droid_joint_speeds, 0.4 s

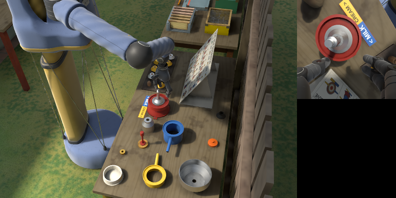R joints 87 40 -119 115 -62 -16 34, 600 -206 111, 0 0 -100, -62 79 0, 81, tips 0 -52 177, 15 50 178, -15 51 178. Torso joints 880. Base. Camera 698 -1681 1507, -9 70 -71, 100 9 -4

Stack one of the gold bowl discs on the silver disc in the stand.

[-0.08, -0.37, 0.03, -0.09, -0.01, -0.04, 0.23, 0.46, 0.000, 0.000, 0.000, 0.000, 0.000, 0.000, 0.000, 0.000, 0.000, 0.003, 0.000, 0.000, 0.000]
